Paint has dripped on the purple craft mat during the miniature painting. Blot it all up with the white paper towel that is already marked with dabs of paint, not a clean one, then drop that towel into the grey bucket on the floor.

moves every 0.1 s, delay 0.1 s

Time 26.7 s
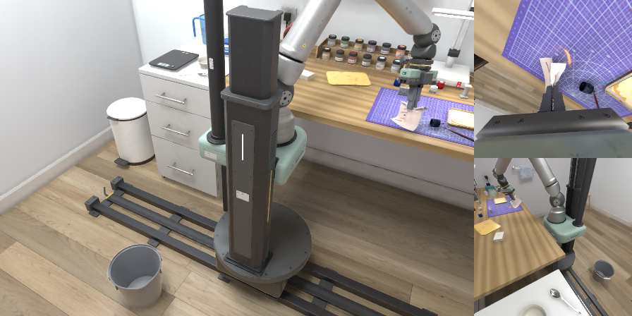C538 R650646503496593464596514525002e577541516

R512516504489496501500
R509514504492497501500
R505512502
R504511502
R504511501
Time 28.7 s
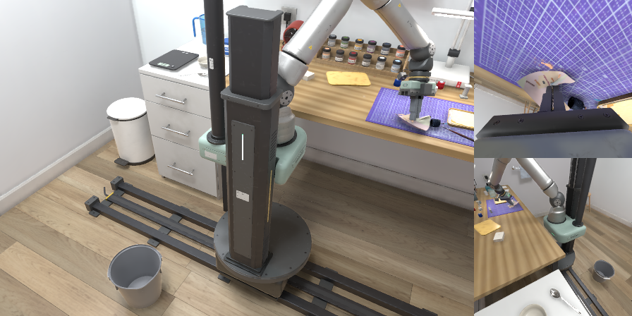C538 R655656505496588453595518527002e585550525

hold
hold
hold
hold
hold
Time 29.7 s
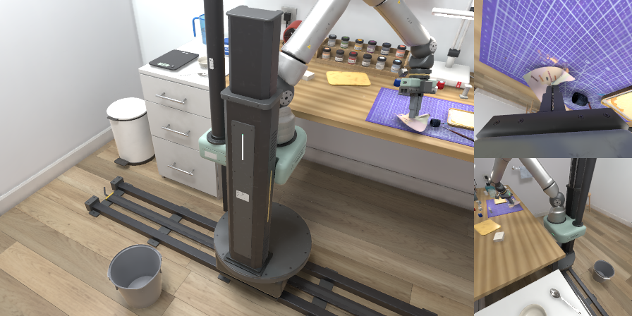C538 R652651503496591459596515523002e581545520

R486476492509508498500
R486476493509507498500
R484479496510507497500
R482483500510508497500
R476488506511509497500
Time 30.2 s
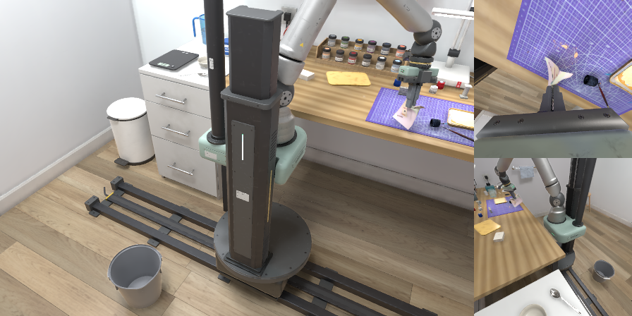C538 R643639501496597478599506511002e568535509

R471493513512509497500
R470495516511509497500
R472497516510508498500
R478499512508506499500
R486499508506504499500
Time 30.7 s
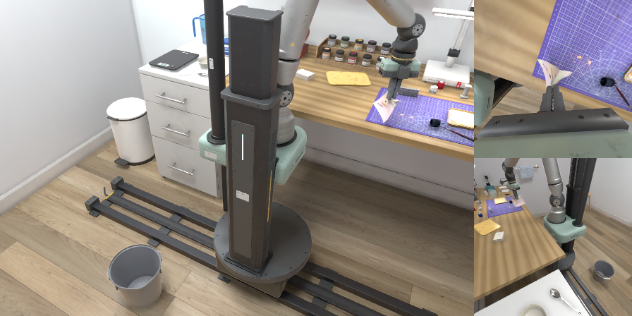C538 R628636508499600497600500496002e552530502

R493499505
hold
hold
hold
hold
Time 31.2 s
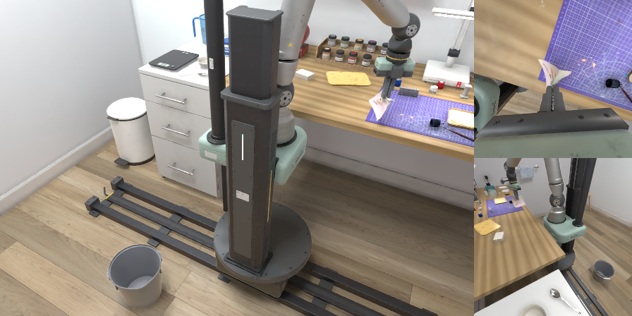C538 R626636509500600500600500494002e550529501

hold
R500500500500501500500
hold
hold
R505501504500502500500
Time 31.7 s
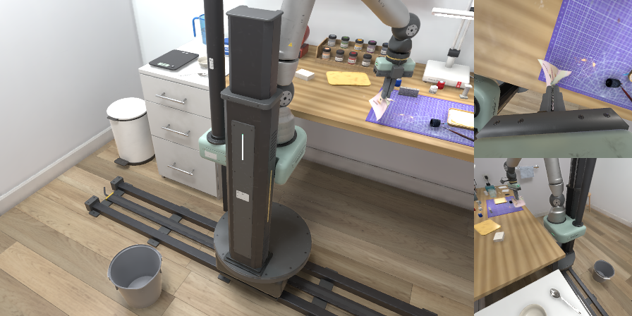C538 R626636509500600500600500494002e550529501

R512501511501504499500
R522501520501508499500
R529502527502511499500
R535504531502513498500
R538504531502514498500
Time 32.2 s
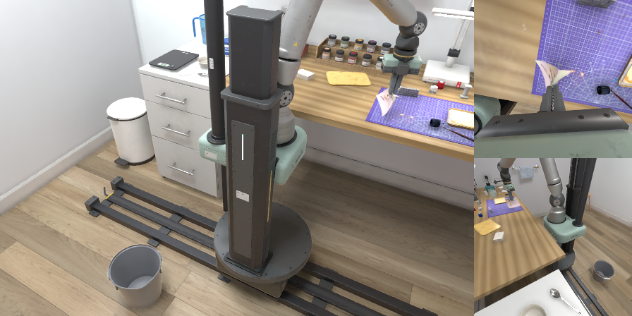C538 R639637521502600502597499477002e561533508

R536511522503513498500
R533521508504510497500
R529526496504507496500
R525529490504506495500
R520526490504505496500
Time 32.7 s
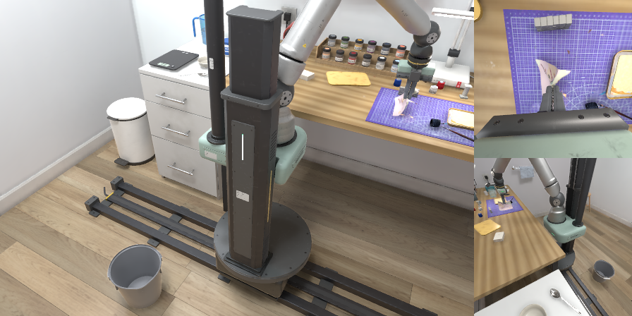C538 R657649525508599508591496459002e577541514

R515521492503503497500
R510516495501502498500
R506512497
R504508498
R502503498
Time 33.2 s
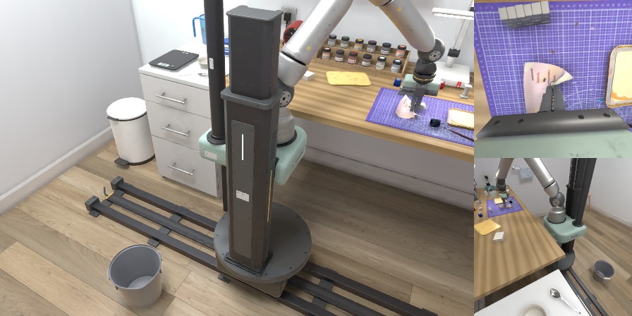C538 R662657522511599510590495456002e584545513

R502500499
R503500499
R503500498
R503500498
R503500499
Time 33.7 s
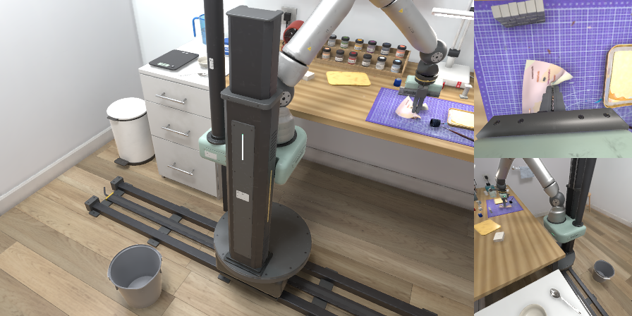C538 R664657522511599510590495456002e585545513

R503500499
R503500499
R503500499
R502500499
hold
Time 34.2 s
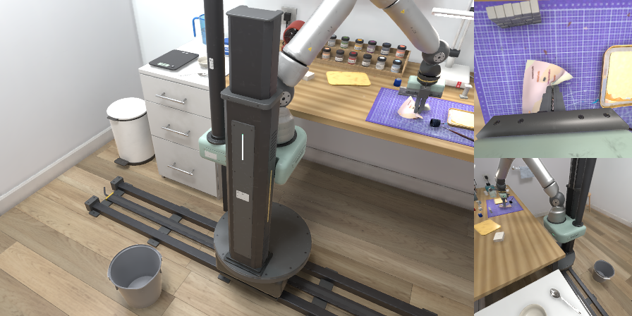C538 R665657521511599510590495456002e586546513

hold
hold
hold
hold
hold
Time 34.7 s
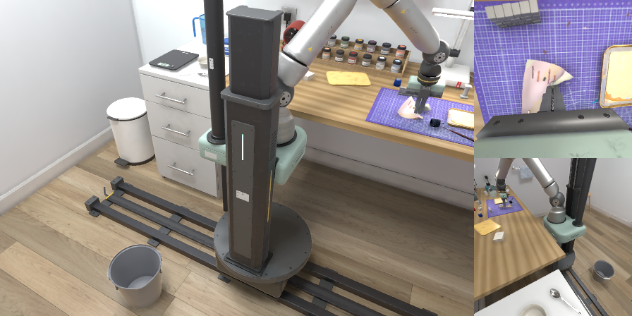C538 R665657521511599510590495456002e586546513

hold
hold
hold
hold
hold
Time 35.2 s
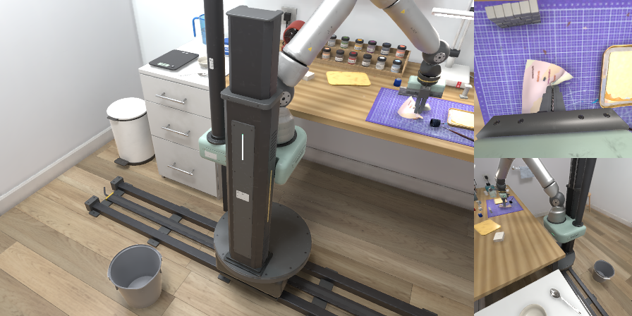C538 R665657521511599510590495456002e586546513

hold
hold
hold
hold
R499499500
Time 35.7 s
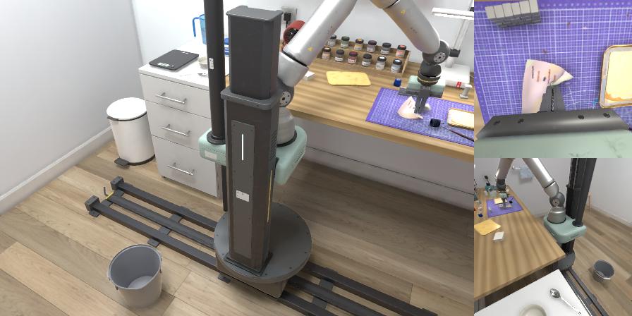C538 R665657521511599510590495456002e586546513

R496491502500500501500
R491483505499499501500
R487475507498498501500
R485471508498498502500
R483470507498499503500
